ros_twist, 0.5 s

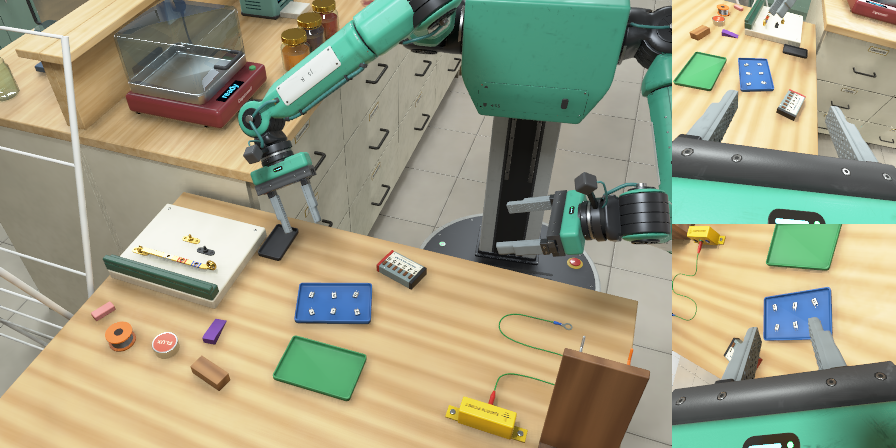R 622 -387 976, 50 46 -73, 33 -88 -33, 50. L 617 -7 1030, -8 -93 -36, -100 7 3, 92. Camera 1470 -13 1809, -69 -25 -68, -28 96 -7

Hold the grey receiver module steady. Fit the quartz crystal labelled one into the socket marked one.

right_twist: {linear: {x: 0.088, y: 0.075, z: -0.088}, angular: {x: -0.34, y: 0.58, z: -0.14}}
right_gripper: {position: 0.024}
left_twist: {linear: {x: -0.034, y: -0.137, z: -0.108}, angular: {x: 0.27, y: -0.08, z: -0.21}}
left_gripper: {position: 0.080}
